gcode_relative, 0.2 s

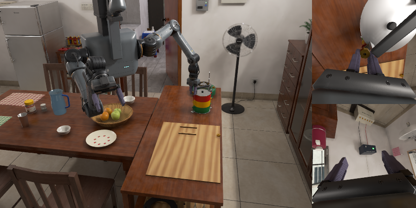R 674 -225 621, 78 0 -62, 0 100 0, 94. L -27 651 186, 1 0 -100, 88 48 1, 23. Base. Camera 1670 -490 1144, -80 38 -46, 44 90 -3

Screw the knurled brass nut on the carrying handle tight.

T2 G91 G1 X-3.8 Y-0.1 Z0.0 A0.0 B0.0 C-24.4 S0.0
